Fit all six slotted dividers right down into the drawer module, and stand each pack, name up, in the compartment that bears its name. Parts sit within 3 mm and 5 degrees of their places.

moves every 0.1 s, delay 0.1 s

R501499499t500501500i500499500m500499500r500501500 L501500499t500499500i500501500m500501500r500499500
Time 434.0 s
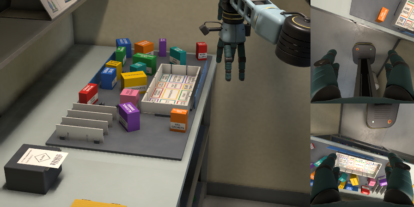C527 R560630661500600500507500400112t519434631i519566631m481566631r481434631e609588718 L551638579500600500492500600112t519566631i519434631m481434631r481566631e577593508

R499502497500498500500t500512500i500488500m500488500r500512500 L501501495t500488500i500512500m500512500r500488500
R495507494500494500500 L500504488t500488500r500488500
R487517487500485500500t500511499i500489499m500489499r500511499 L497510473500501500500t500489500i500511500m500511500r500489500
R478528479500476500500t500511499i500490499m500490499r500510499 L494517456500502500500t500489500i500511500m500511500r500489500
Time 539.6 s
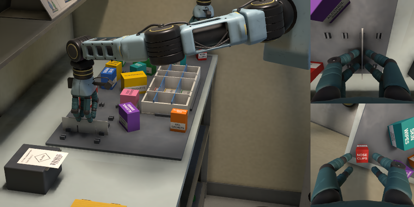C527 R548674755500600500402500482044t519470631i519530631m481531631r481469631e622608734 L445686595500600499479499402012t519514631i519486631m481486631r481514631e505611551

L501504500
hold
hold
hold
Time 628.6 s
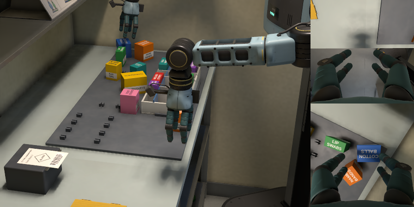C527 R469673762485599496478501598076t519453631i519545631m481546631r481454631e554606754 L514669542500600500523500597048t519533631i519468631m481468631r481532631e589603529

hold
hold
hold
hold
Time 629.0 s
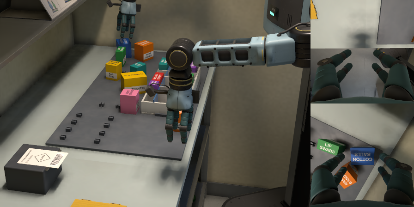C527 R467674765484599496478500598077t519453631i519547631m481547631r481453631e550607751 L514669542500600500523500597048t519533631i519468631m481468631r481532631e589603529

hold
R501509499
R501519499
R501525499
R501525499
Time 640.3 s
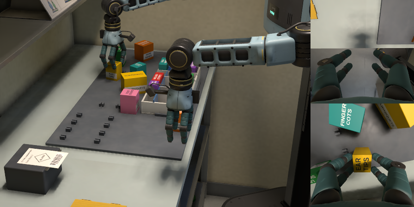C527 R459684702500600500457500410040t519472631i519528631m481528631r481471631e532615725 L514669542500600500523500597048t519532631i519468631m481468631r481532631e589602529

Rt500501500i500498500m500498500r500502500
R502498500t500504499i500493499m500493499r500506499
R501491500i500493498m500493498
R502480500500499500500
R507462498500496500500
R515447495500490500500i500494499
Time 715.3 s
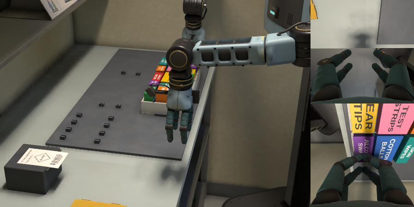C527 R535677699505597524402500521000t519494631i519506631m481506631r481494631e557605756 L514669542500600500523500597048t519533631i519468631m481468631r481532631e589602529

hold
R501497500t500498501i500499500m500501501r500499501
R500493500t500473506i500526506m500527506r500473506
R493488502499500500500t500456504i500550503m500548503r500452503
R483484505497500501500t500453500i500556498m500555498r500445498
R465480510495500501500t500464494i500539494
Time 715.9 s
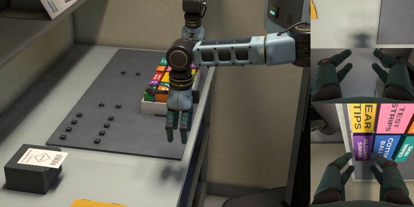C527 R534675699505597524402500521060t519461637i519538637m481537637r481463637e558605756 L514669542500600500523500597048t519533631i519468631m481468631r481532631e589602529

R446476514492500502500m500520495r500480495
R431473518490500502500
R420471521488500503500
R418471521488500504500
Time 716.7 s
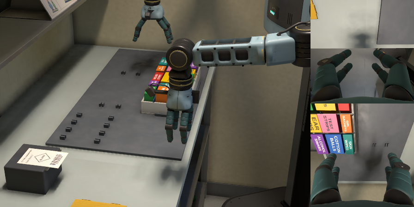C527 R494660708502600503402501521112t519434631i519566631m481566631r481434631e555603754 L514669542500600500523500597048t519533631i519468631m481468631r481532631e589602529

R483493504
hold
hold
hold
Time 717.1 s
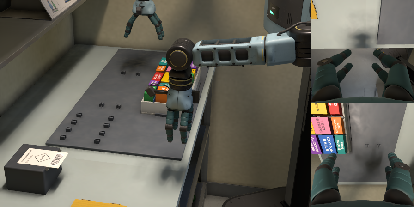C527 R488658710500600500402500521112t519434631i519566631m481566631r481434631e552603753 L514669542500600500523500597048t519533631i519468631m481468631r481532631e589602529

hold
hold
hold
hold
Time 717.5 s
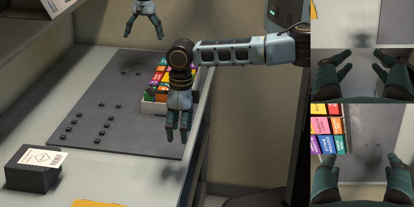C527 R488658710500600500402500521112t519434631i519566631m481566631r481434631e552603753 L514669542500600500522500597048t519533631i519468631m481468631r481532631e589602529

R501499500
hold
hold
hold
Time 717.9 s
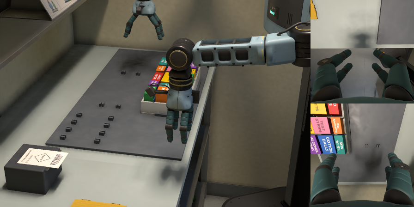C527 R488658710500600500402500521112t519434631i519566631m481566631r481434631e552603753 L514669542500600500523500597048t519532631i519468631m481468631r481532631e589602529

done
